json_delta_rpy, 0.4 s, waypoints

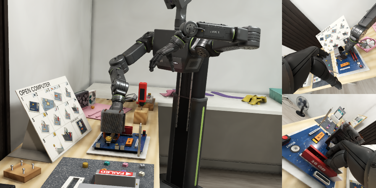R 582 126 62, 4 5 -100, 75 66 7, 0, tips 13 33 104, 20 45 105, 6 45 104, -9 34 48, -17 32 45. L 491 294 352, 0 0 -100, -87 50 -1, 81, tips 13 10 103, 18 -89 104, 3 -90 105, -11 -90 102, -24 -88 86. Base. Camera 1488 1208 513, -68 -71 -20, -73 68 6

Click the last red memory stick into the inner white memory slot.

{"right": {"position": {"x": 1.1, "y": -1.0, "z": -4.0}, "rotation": {"roll": -0.1, "pitch": 0.0, "yaw": 0.0}, "thumb": {"thumb_x": 0.0, "thumb_y": -1.0, "thumb_z": 0.0}, "index": {"index_x": 0.0, "index_y": 1.1, "index_z": 0.0}, "middle": {"middle_x": -0.2, "middle_y": 1.0, "middle_z": 0.1}, "ring": {"ring_x": -0.2, "ring_y": 0.2, "ring_z": -0.5}, "little": {"little_x": 0.7, "little_y": 0.0, "little_z": 0.4}}, "left": {"position": {"x": 3.4, "y": 1.1, "z": -1.4}, "rotation": {"roll": 0.0, "pitch": 0.1, "yaw": 0.0}}, "base": {"forward": 0.0, "left": 0.3, "turn_left": 0.0}}
